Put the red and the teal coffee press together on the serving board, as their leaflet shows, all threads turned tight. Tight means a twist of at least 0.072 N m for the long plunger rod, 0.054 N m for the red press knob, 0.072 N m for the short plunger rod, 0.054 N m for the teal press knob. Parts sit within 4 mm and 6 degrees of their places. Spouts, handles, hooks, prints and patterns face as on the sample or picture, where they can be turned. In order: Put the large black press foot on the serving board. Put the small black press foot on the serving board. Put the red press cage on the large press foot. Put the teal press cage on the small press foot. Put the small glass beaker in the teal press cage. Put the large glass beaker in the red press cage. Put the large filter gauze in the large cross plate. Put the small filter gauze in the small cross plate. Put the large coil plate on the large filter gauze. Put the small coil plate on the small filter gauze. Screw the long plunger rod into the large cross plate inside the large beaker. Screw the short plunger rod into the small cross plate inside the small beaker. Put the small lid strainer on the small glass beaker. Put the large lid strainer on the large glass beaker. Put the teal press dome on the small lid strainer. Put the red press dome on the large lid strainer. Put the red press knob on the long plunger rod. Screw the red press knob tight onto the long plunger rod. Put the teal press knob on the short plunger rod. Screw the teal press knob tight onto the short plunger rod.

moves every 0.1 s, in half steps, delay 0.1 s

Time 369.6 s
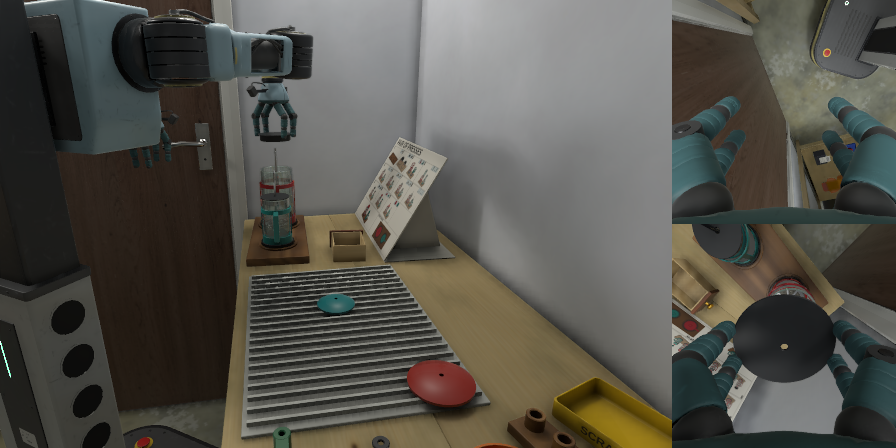C518 R458535562500600499419501559087t519449631i519552632m481553631r481448632e478487488 L373552549500600500482500402080t519548631i519452631m481452631r481548631e297494541

hold
hold
hold
hold
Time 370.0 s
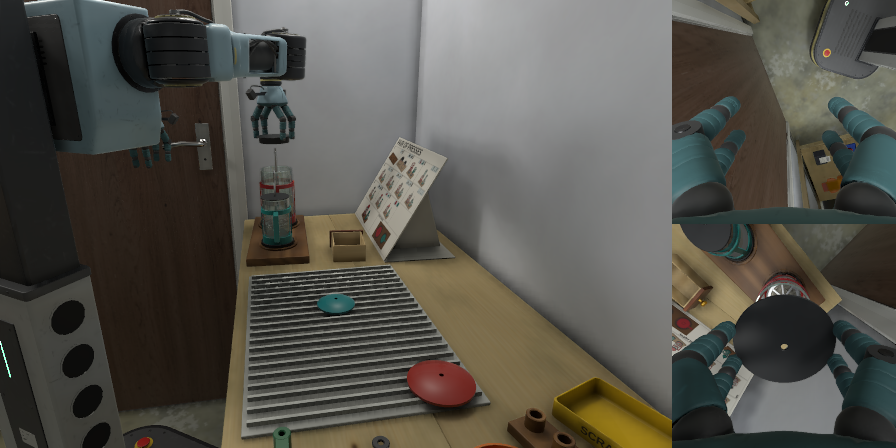C518 R457536565500600500419500559087t519449631i519552632m481553631r481448632e474488490 L373551549500600500482500402080t519548631i519452631m481452631r481548631e297494541

R502512495503500501500
R502524492
R504532491
R502534492
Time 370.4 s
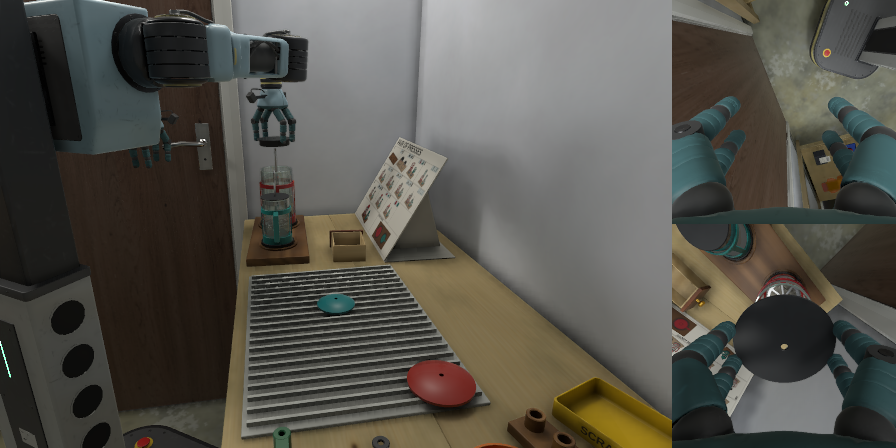C518 R457539564500600501419500559087t519449631i519552632m481553631r481448632e475489490 L373552549500600500482500402080t519548631i519452631m481452631r481548631e297494541

R502528495
R502522495
R502518495
R500516496
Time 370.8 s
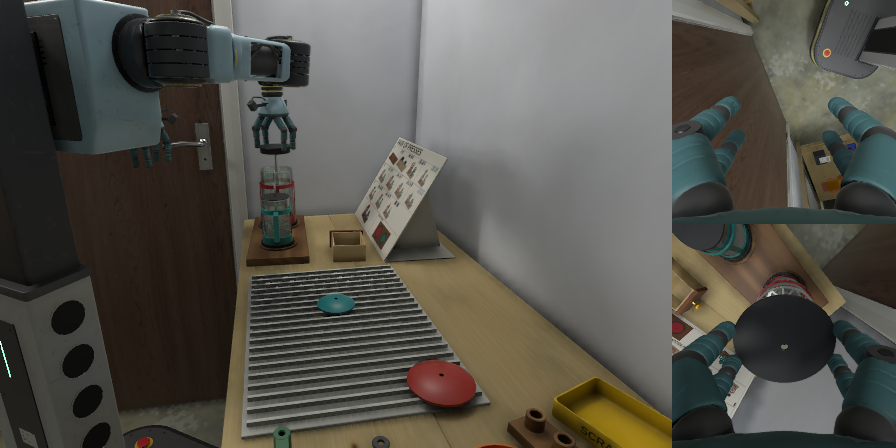C518 R457544564500600501419500559087t519449631i519552632m481553631r481448632e476491489 L373552549500600500482500402080t519548631i519452631m481452631r481548631e297494541

hold
R501504497
hold
hold
hold
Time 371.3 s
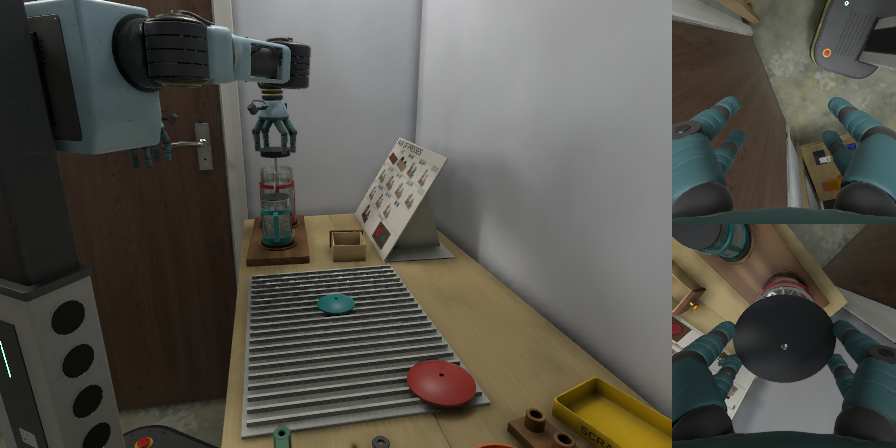C518 R458546564500600501419500559087t519449631i519552632m481553631r481448632e476492489 L373552549500600500482500402080t519548631i519452631m481452631r481548631e297494541

hold
hold
R500498496
R500496496
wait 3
R501518497
R499536498
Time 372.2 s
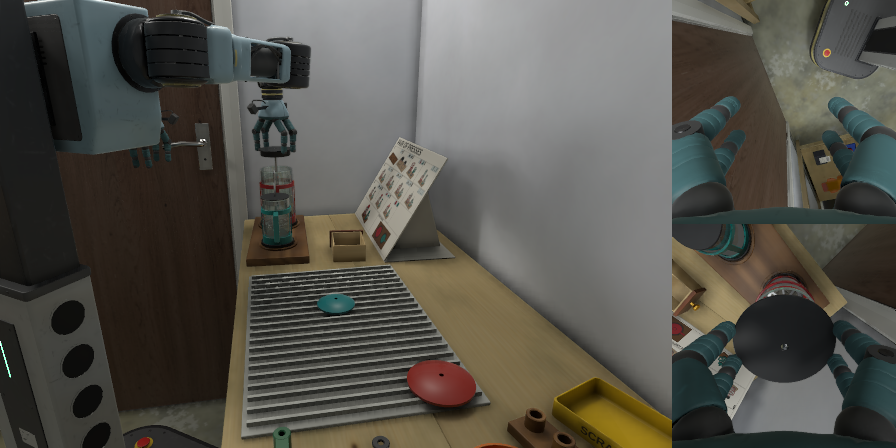C518 R457546564500600501419500559087t519449631i519552632m481553631r481448632e477492489 L373551549500600500482500402080t519548631i519452631m481452631r481548631e297494541

R499550498
R499550498
R501542497
R500534496
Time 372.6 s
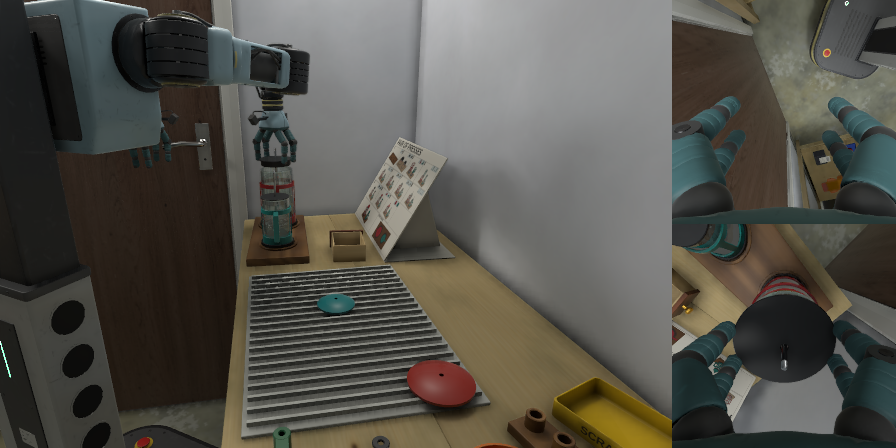C518 R457554564500600500419500559087t519449631i519552632m481553631r481448632e476495489 L373552549500600500482500402080t519548631i519452631m481452631r481548631e297494541

R500528496
R500524496
R501516497m500487502
R501508497
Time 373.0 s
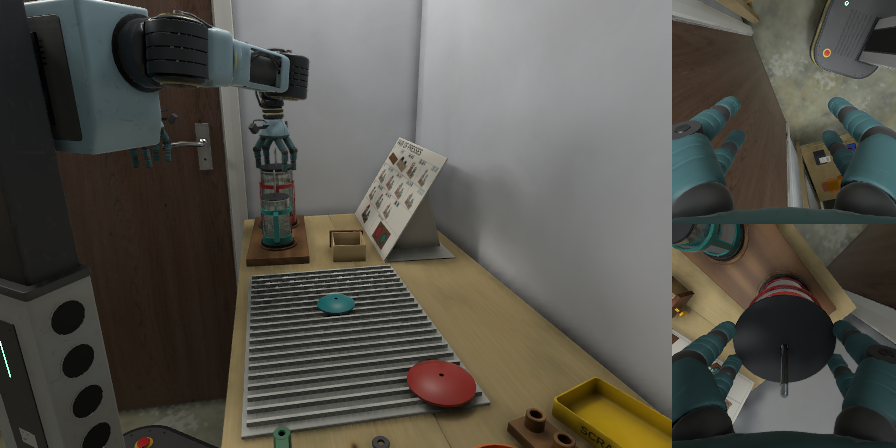C518 R457559564500600501419500559087t519449631i519552632m481553631r481448632e475498489 L373552549500600500482500402080t519548631i519452631m481452631r481548631e297494541

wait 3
Rt500504501i500494501m500494501r500506501
Rt500501500i500501500m500500499r500501500
Rt500498500i500502500m500502500r500498500
Rt500496500i500504500m500504500r500496500
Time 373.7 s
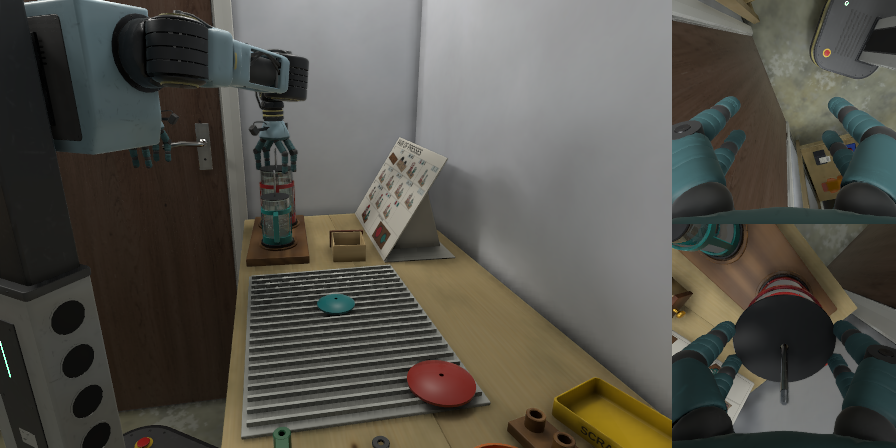C518 R457560564500600501419500559088t519448632i519553632m481554632r481448632e475499489 L373552549500600500482500402080t519548631i519452631m481452631r481548631e297494541

Rt500491500i500507500m500507501r500492500
Rm500506500
Rm500503500
Ri500501500
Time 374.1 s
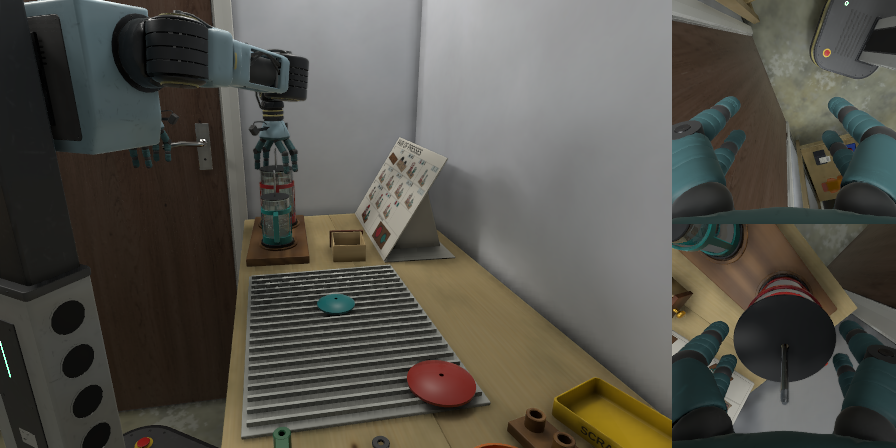C518 R457560564500600501419500559103t519440631i519560631m481560632r481441631e475499489 L373551549500600500482500402080t519548631i519452631m481452631r481548631e297494541

hold
hold
R501466497t500511500i500490500m500490500r500510500
R500432496t500507501i500489502m500491502r500510502
R502398487498498501500t500502499i500497499m500499499r500502499
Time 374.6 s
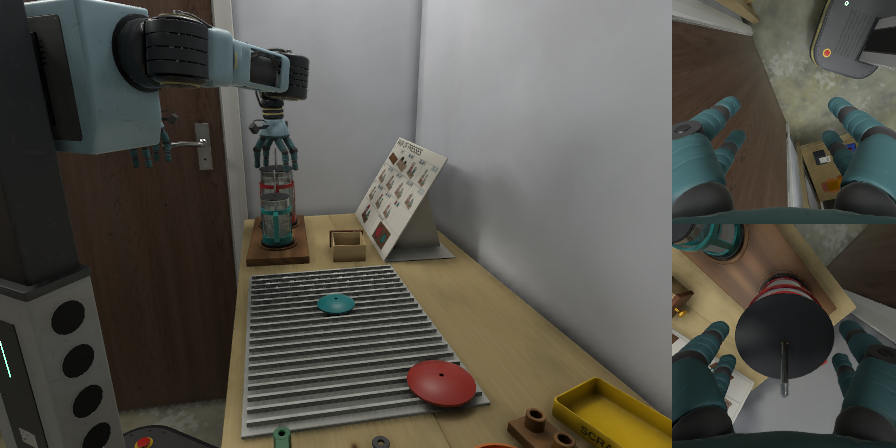C518 R457557564500600501419500559095t519445632i519556632m481556632r481444632e475498489 L373552549500600500482500402080t519548631i519452631m481452631r481548631e297494541

R507388471496494502500t500503499i500498499m500499499r500502499
R521406439496492500500t500503499i500499499
R534436407496490500500t500503500i500497500m500498499r500503500
R541470382494490501500t500501500i500498500m500497499
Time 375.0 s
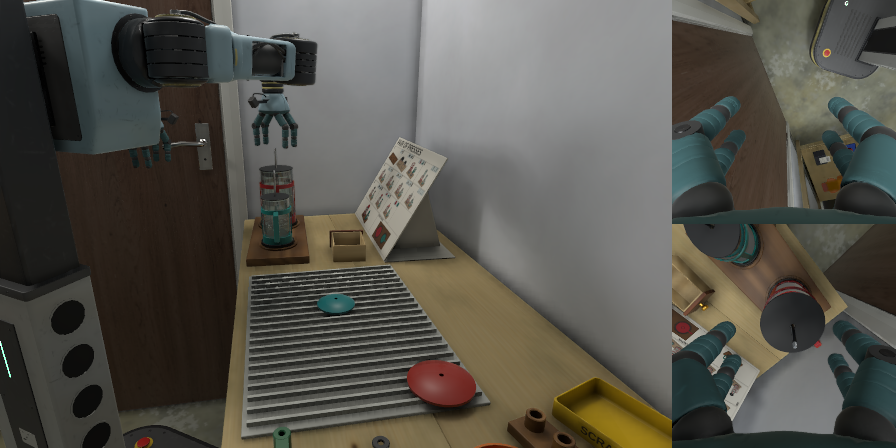C518 R459540558500600500417500556088t519448631i519552631m481554632r481447631e480491486 L373552549500600500482500402080t519548631i519452631m481452631r481548631e297494541

R546494371492488502500t500510501i500486501m500487501r500514501
R546510366492488502500t500501500i500499500m500498500r500501500
R544516367490486503500t500498500
R544516367489486501500
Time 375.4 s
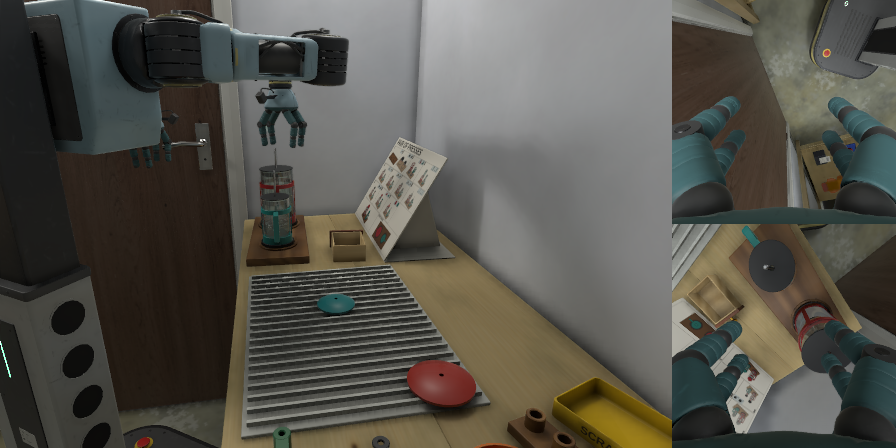C518 R467538537499600497414501550077t519453631i519546632m481547632r481453632e495491470 L373551549500600500482500402080t519548631i519452631m481452631r481548631e297494541

R544516367489486501500
R543520368489486501500
R544526370490484503500
R543536373490484503500
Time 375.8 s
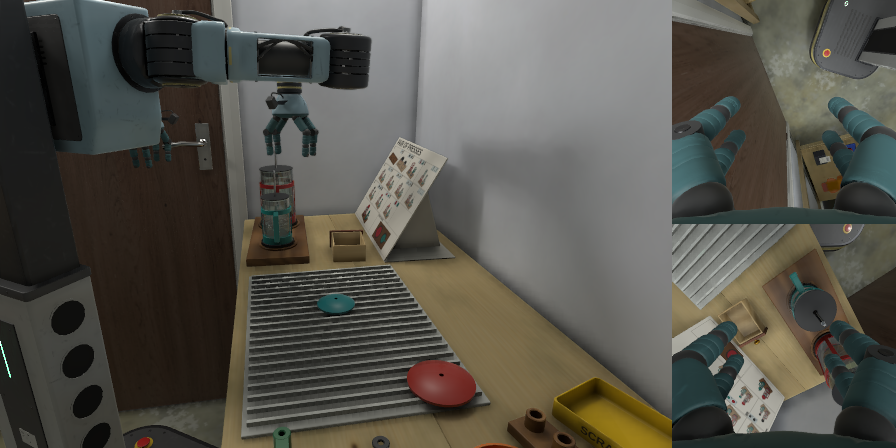C518 R475541514499600492410503543084t519450631i519550631m481550631r481450631e505492451 L373551549500600500482500402080t519548631i519452631m481452631r481548631e297494541

R540548376488484504500
R539560382488484504500
R539568386490484503500
R536576390490484503500
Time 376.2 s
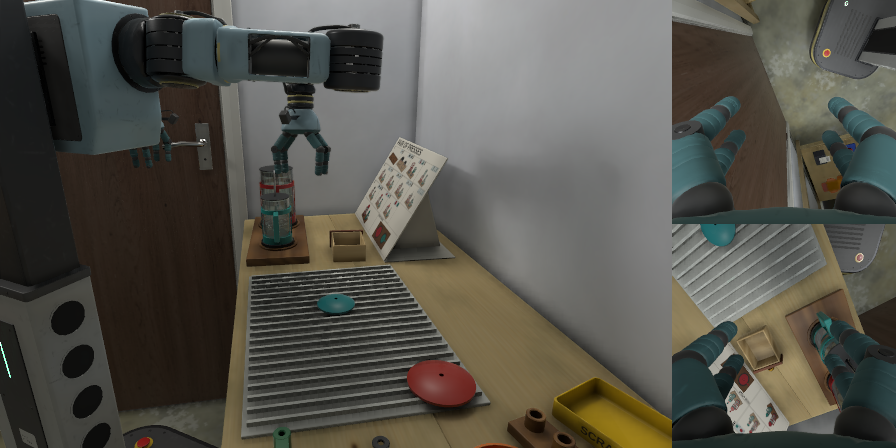C518 R482550494498599487406503533084t519449631i519550631m481550631r481450631e508493431 L373551549500600500482500402080t519548631i519452631m481452631r481548631e297494541

R535580392490484503500
R535582395490486503500
R533582396492486502500
R533580396492486502500
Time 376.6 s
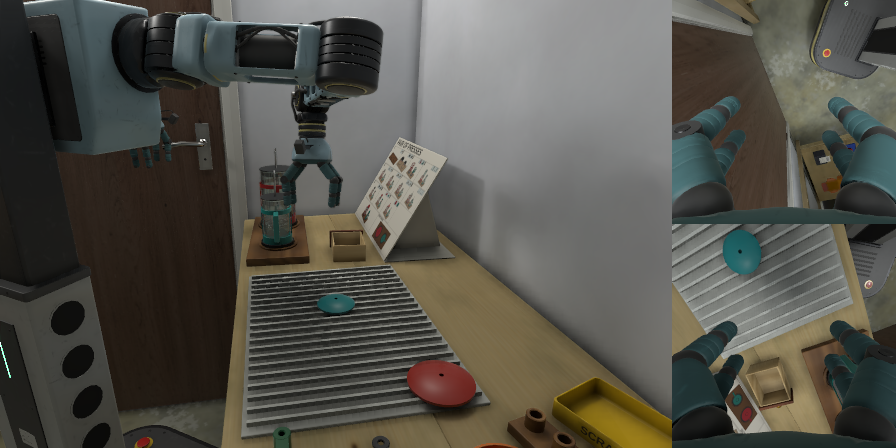C518 R489564475497598482403502525084t519449631i519550631m481550631r481450631e505493414 L373551549500600500482500402080t519548631i519452631m481452631r481548631e297494541

R533580396492486502500
R534580398495488503500
R534582398495488503500
R533578401495490503500
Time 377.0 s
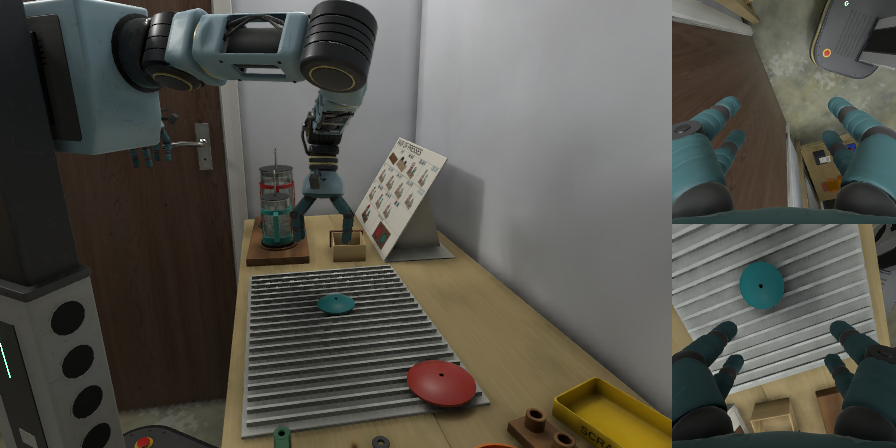C518 R495579457497597478401501517084t519449631i519550631m481550631r481450631e502490403 L373551549500600500482500402080t519548631i519452631m481452631r481548631e297494541

R530574404494490501500
R526564418496492500500
R521552434497494499500e492500486 Le502500499
R512530459
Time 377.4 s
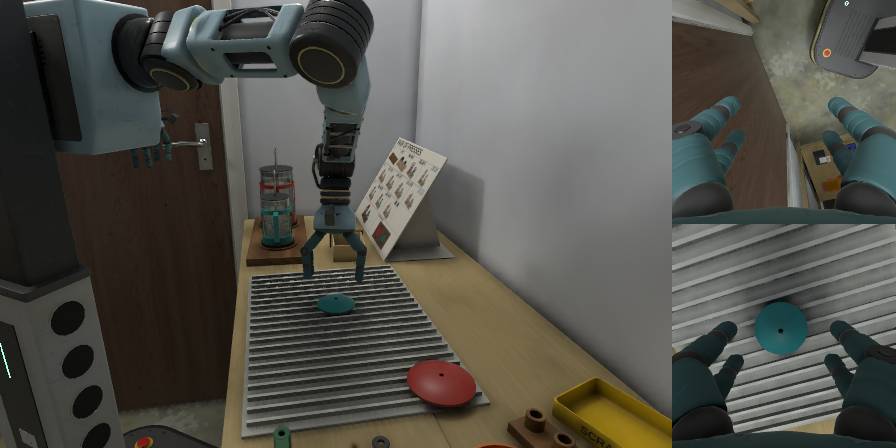C518 R500592441497597475401500511084t519449631i519550631m481550631r481450631e499488398 L373551549500600500482500402080t519548631i519452631m481452631r481548631e297494541

R506512481
hold
R499500498500500500500
hold
hold
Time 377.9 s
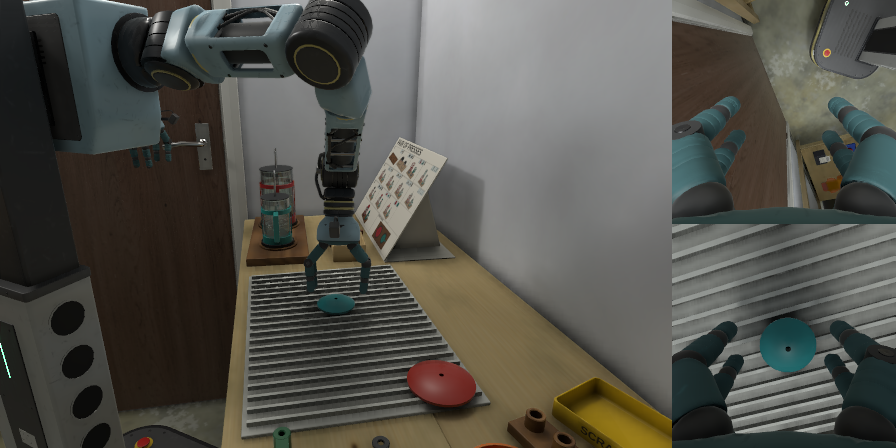C518 R501595438497597474401500510084t519449631i519550631m481550631r481450631e499488397 L373551549500600500482500402080t519548631i519452631m481452631r481548631e297494541

hold
hold
R497498499
R496498502
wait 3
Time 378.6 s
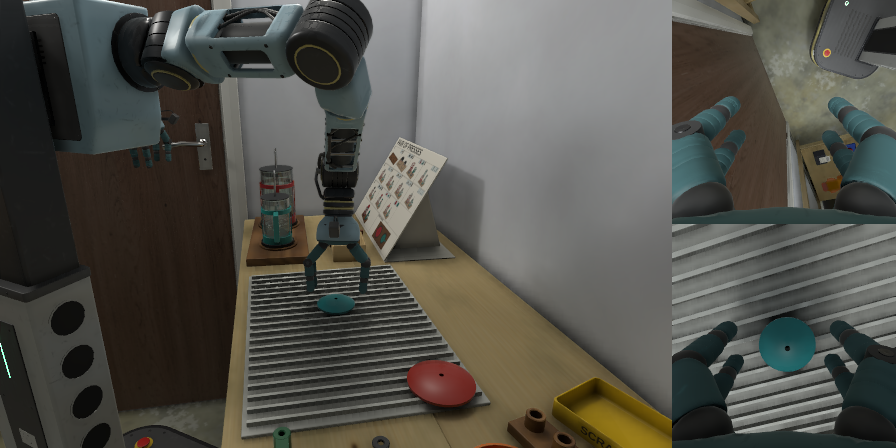C518 R501594438497597474401500510084t519449631i519550631m481550631r481450631e499489397 L373551549500600500482500402080t519548631i519452631m481452631r481548631e297494541

hold
R495508496
R493518495
R492524493
R493526495499498498500
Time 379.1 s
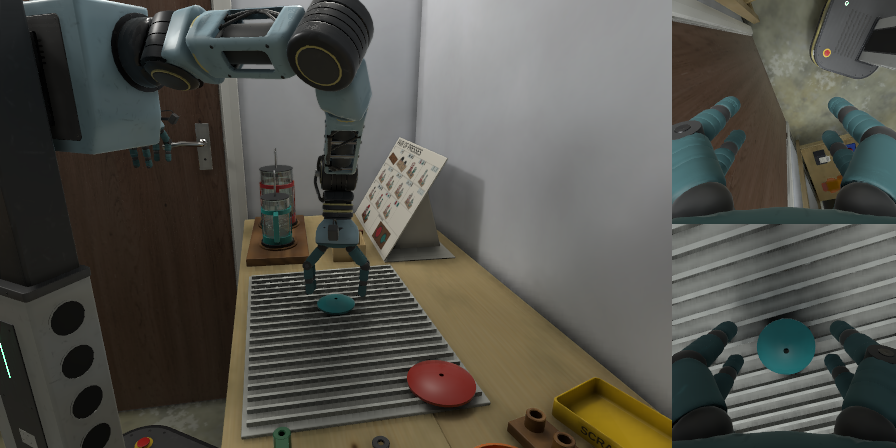C518 R501596438497597474401500510084t519449631i519550631m481550631r481450631e499489398 L373551549500600500482500402080t519548631i519452631m481452631r481548631e297494541

R495528496
R496528497
R498530501
R497528499
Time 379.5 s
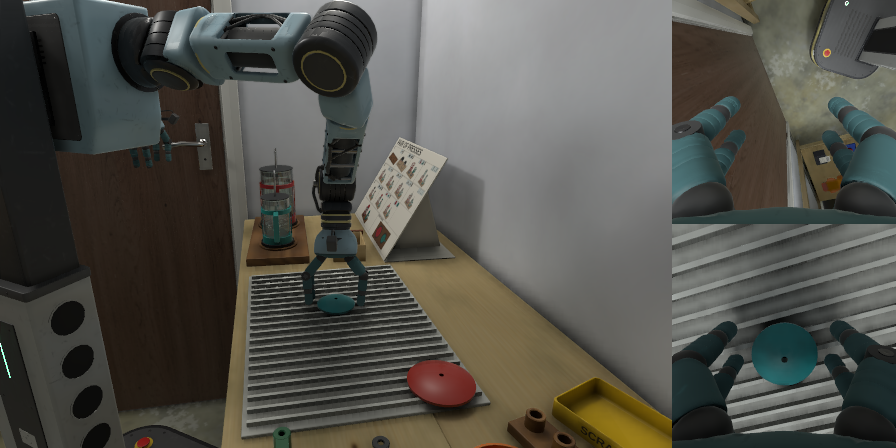C518 R500601437498596474400501509084t519449631i519550631m481550631r481450631e500491400 L373551549500600500482500402080t519548631i519452631m481452631r481548631e297494541

R499520498
hold
R499506498501500502500
Rr500501500
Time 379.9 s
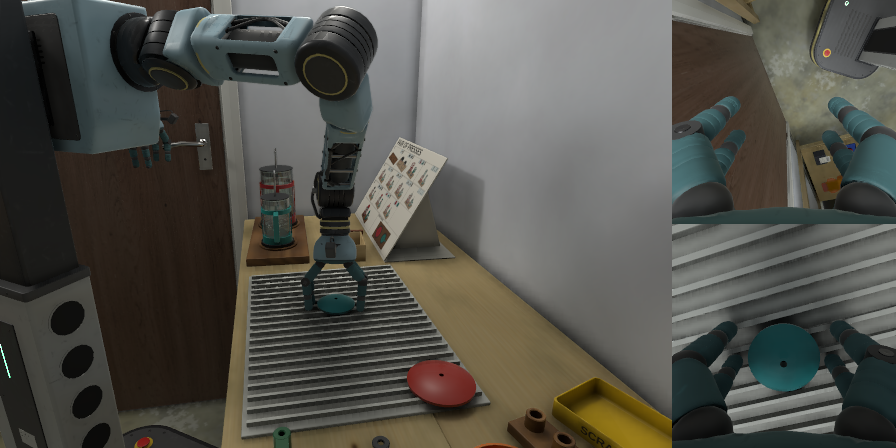C518 R500604438499597474400502509084t519449631i519550631m481550631r481449631e501492402 L373551549500600500482500402080t519548631i519452631m481452631r481548631e297494541

hold
hold
hold
Rt500505500i500495500m500494500r500506500
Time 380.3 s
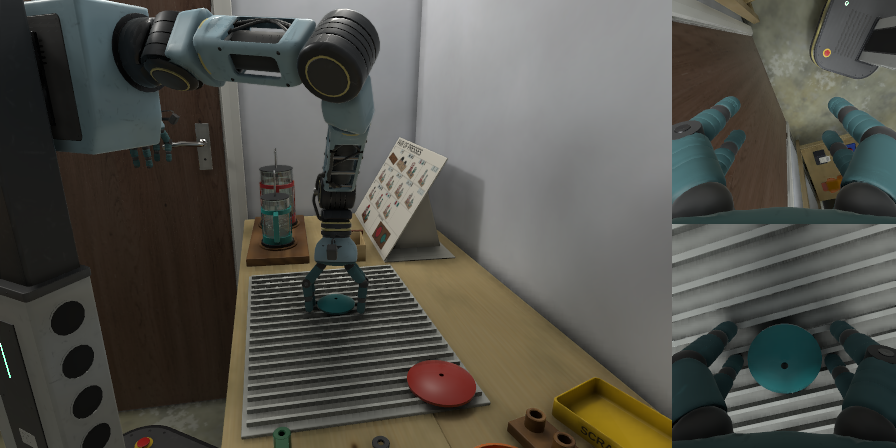C518 R500605438498597474400500509084t519449631i519550631m481550631r481450631e502493403 L374551549500600500482500402080t519548631i519452631m481452631r481548631e297494541

Rt500510500i500490500m500490500
Ri500496500m500495500r500506500
Rt500504500i500496500m500496500r500506500
Rm500498500r500503500
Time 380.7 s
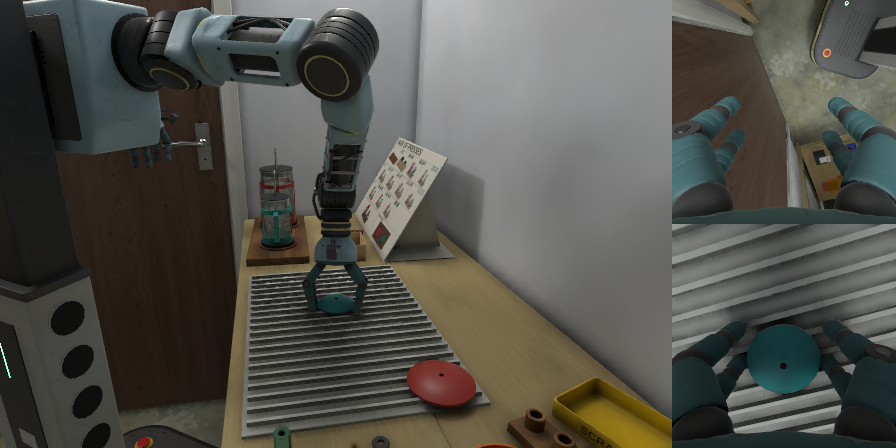C518 R500605437498597474400500509069t519459631i519544631m481545631r481455631e501493403 L373551549500600500482500402080t519548631i519452631m481452631r481548631e297494541

Rt500505500i500490500m500489500r500510501
Rt500511499i500482499m500480499r500519499
Rt500515498i500477497m500474497r500526497
Rt500496500i500505500m500496500r500504500
Rr500504500
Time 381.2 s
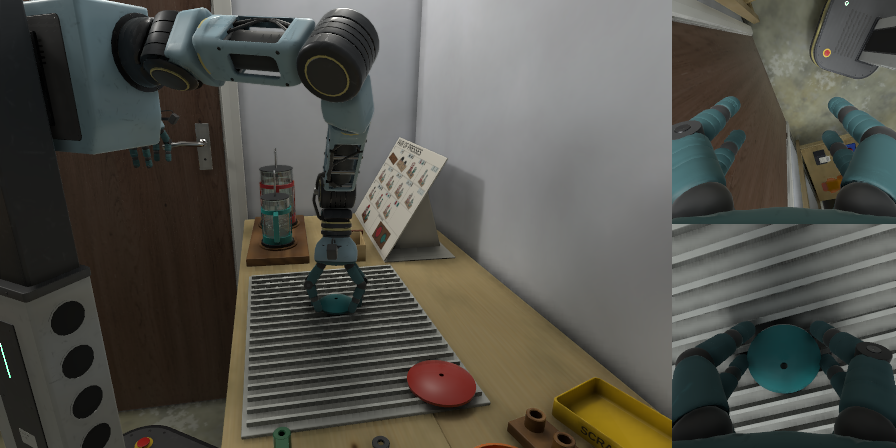C518 R500605437498597474400500509043t519469630i519528631m481543631r481457631e501493403 L373551549500600500482500402080t519548631i519452631m481452631r481548631e297494541

Rm500495500r500505500
Rm500494500r500506500
Rm500493500r500507500
Rm500492500r500508500
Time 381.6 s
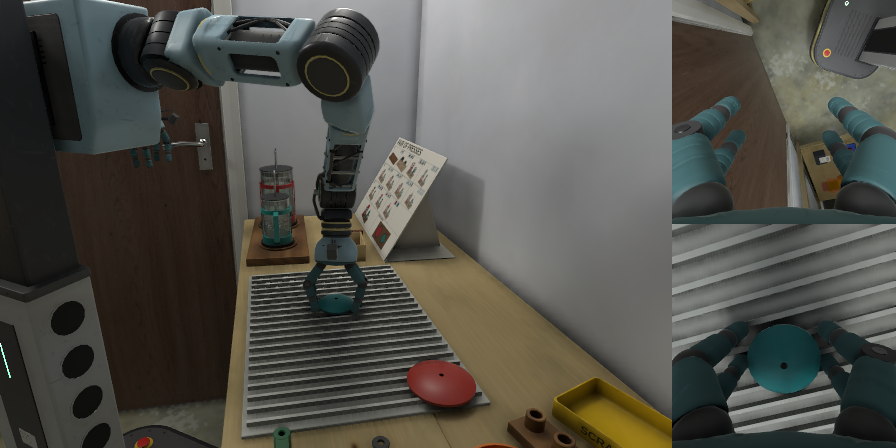C518 R500605437498597474400500509063t519460631i519539631m481544631r481456631e501493403 L373551549500600500482500402080t519548631i519452631m481452631r481548631e297494541

Rm500491500r500509500
R496484502m500491499
R493456508500498500500m500490499r500510500
R485430526500494500500m500489499r500511500
R474418553500492500500r500512500
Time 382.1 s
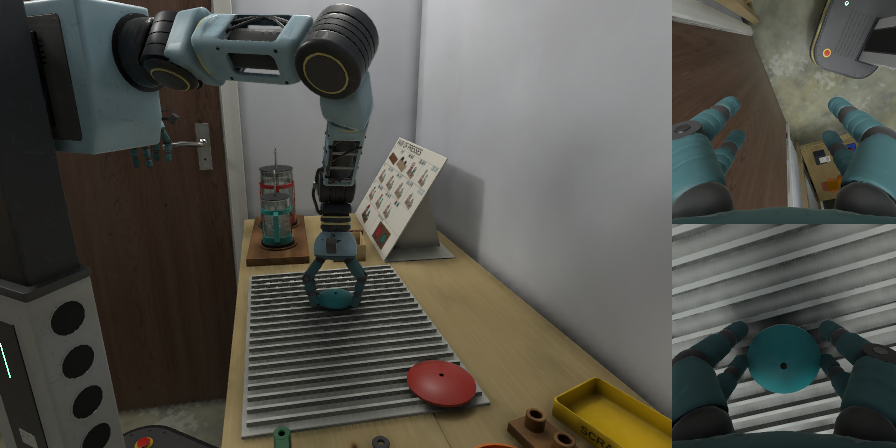C518 R500601438498597474400500509064t519460631i519540631m481544631r481456631e501492401 L374551549500600500482500402080t519548631i519452631m481452631r481548631e297494541

R463416574500488500500m500488500
R457420589500484500500r500513499
R454422595500482500500m500487500r500514499
R455422597500482500500r500515499
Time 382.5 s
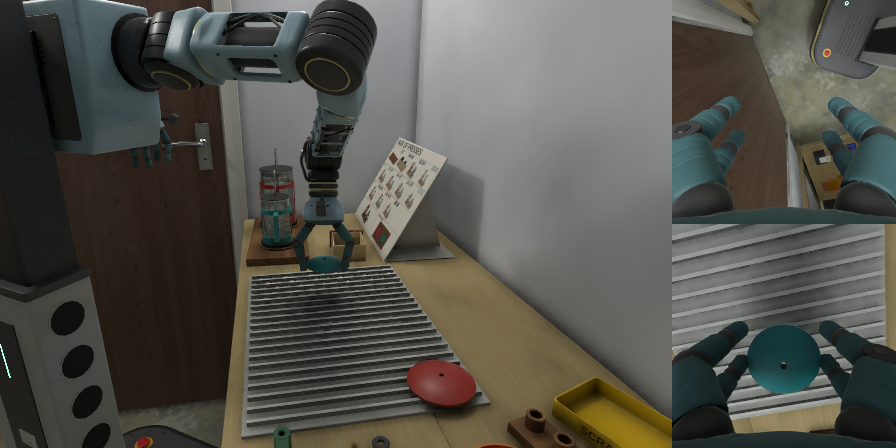C518 R494586451500597474400500501064t519460631i519540631m481544631r481456631e501491401 L373551549500600500482500402080t519548631i519452631m481452631r481548631e297494541

R453422598501480502500m500485499
R453422598503480501500r500515499
R452422596500478500500m500484499r500516499
R452422596500478500500m500483499
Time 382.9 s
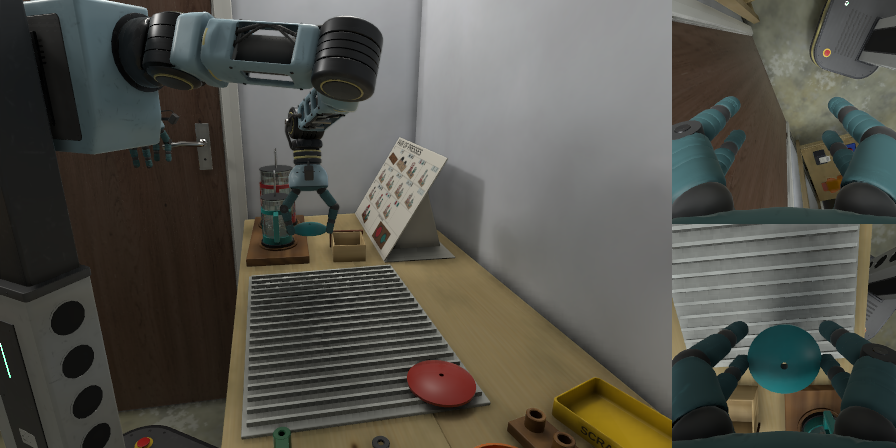C518 R486573468503597475401500490064t519460631i519540631m481544631r481457631e505494411 L373551549500600500482500402080t519548631i519452631m481452631r481548631e297494541

R451422599500478500500m500482499r500517499
R451422599500480500500e510502611
R451422599500480500500m500481499r500518499
R453424598500480500500r500519499
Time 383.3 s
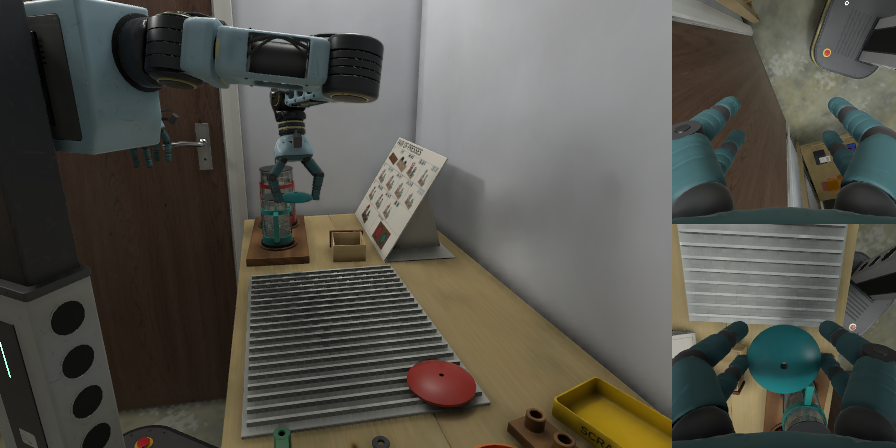C518 R478560486506597475403500477064t519460631i519540631m481543631r481457631e507496428 L373551549500600500482500402080t519548631i519452631m481452631r481548631e297494541

R451430599500480500500m500480499
R450434602500482500500m500479498r500520498
R448442603501484502500r500521498e466472618
R448450603501486502500m500478498e460454612
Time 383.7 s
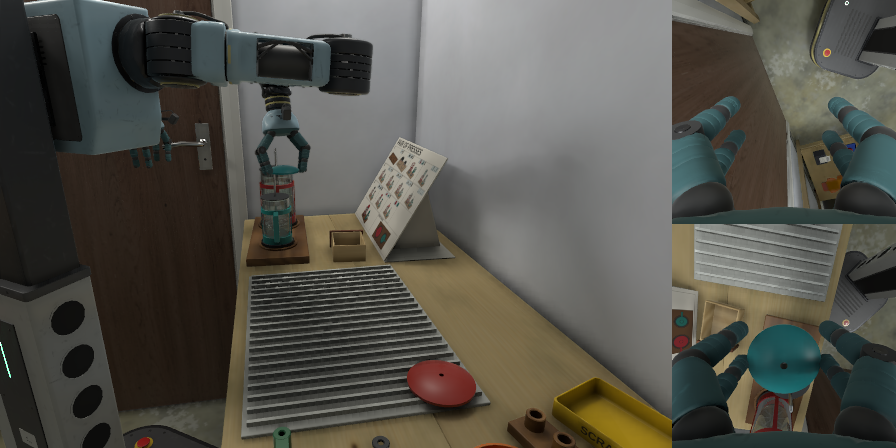C518 R470548503509596475406500466064t519460631i519540631m481543631r481457631e505495449 L373551549500600500482500402080t519548631i519452631m481452631r481548631e297494541

R458472586502488499500r500522498e460454590
R471504561502492499500m500477498e468478563
R483522532r500523498e481498533
Rm500476498
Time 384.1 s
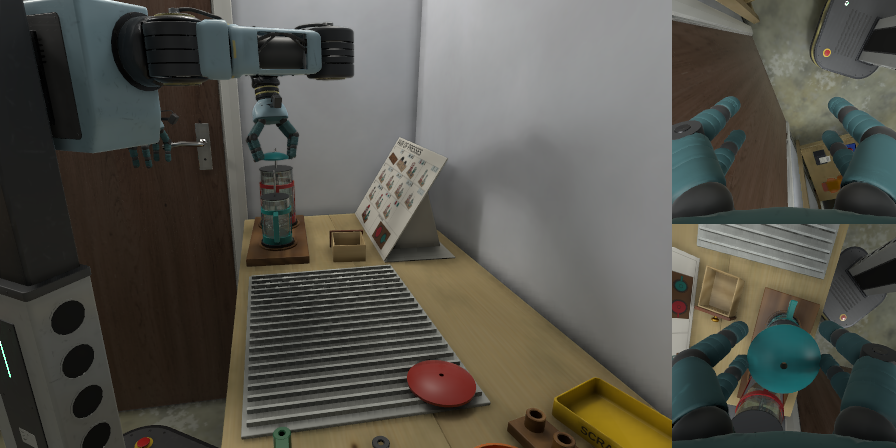C518 R463544518511596475408500460064t519460631i519540631m481543631r481457631e499488465 L373552549500600500482500402080t519548631i519452631m481452631r481548631e297493541

R498510501m500476497r500524497
Rm500475497r500525497
hold
Rm500474497r500526497
hold
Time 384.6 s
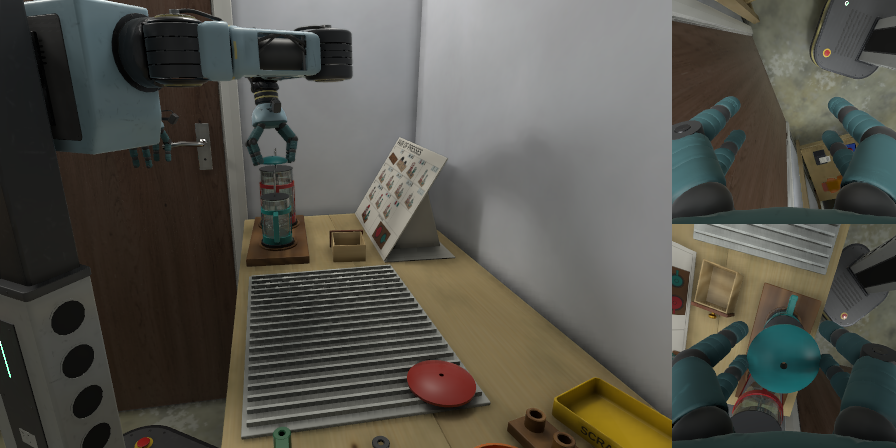C518 R463546519510597476408500460064t519460631i519540631m481543631r481457631e498489467 L373551549500600500482500402080t519548631i519452631m481452631r481548631e297494541

Rr500527496
R503500496m500473496r500528496
hold
Rm500472496r500529496
hold
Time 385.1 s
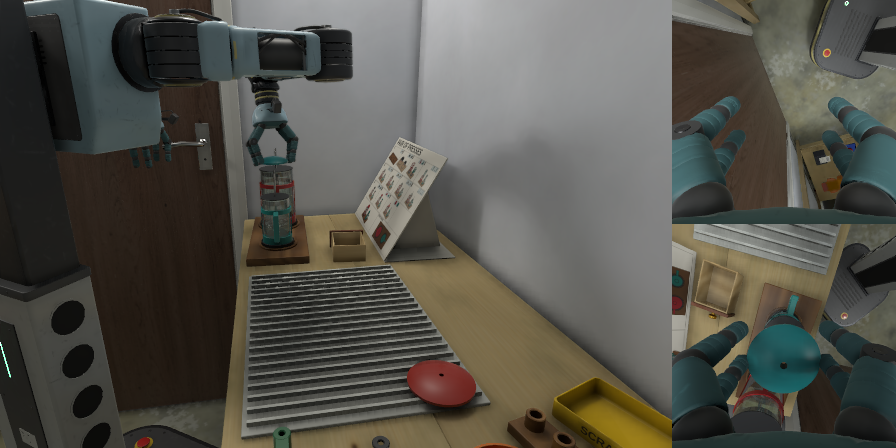C518 R463546519510597476408500460064t519460631i519540631m481543631r481457631e498489467 L373551549500600500482500402080t519548631i519452631m481452631r481548631e297494541

Rm500471495r500530495
hold
Rm500470495r500531495
R499502498
R498518496m500469495r500532495
R498536496m500469494r500532494
R500538496501498497500m500468494r500533494
R500532496
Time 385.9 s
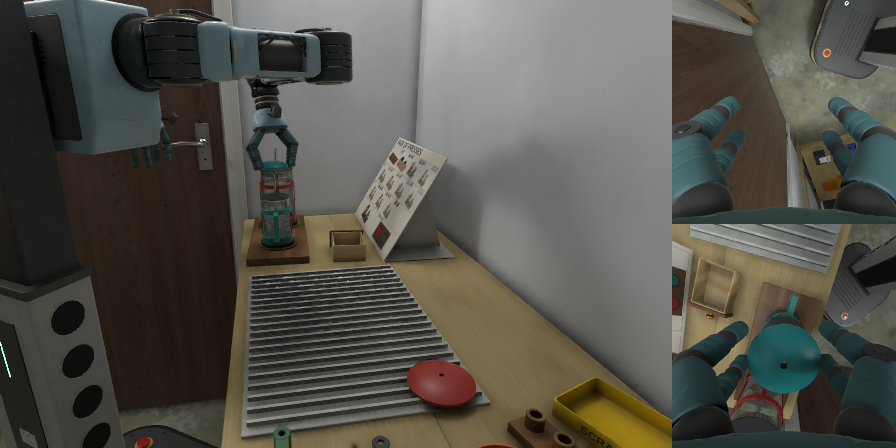C518 R463550519510597476408500460064t519460631i519540631m481543631r481457631e498490467 L373551549500600500482500402080t519548631i519452631m481452631r481548631e297494541

R498524496r500534494
R499520498m500467494
R499512498m500467493r500535493
R501506497m500466493
